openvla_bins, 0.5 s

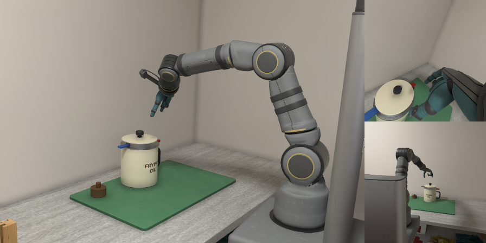R -82 -34 1356, -42 82 39, 38 -24 90, 42, tips 12 2 105, 13 76 105, 5 36 62. Base. Camera 560, 4 -97 -23

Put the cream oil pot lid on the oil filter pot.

done
